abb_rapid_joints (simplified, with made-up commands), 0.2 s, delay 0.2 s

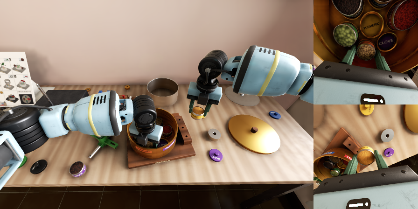R joints 115 32 -98 88 -86 84 -106, 544 -170 151, 0 1 -100, -32 -95 -1, 48. L joints 95 19 -90 98 75 -87 60, 447 38 53, 0 0 -100, -32 -95 0, 55. Torso joints 454. Base. Head 0 44. Camera 167 0 554, 72 0 -69, 0 -100 0
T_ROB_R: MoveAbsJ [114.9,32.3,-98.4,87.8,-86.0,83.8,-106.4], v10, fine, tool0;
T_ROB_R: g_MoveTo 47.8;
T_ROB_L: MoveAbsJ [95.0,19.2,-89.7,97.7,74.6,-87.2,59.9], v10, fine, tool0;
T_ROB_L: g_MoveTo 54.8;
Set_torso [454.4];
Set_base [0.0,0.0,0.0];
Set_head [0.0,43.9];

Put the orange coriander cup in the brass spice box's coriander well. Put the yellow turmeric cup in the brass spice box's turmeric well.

T_ROB_R: MoveAbsJ [115.0,32.3,-98.3,87.8,-85.9,83.8,-106.4], v10, fine, tool0;
T_ROB_R: g_MoveTo 38.8;
T_ROB_L: MoveAbsJ [97.0,19.5,-89.6,98.7,76.5,-87.9,60.7], v80, fine, tool0;
Set_base [0.3,0.1,0.0];
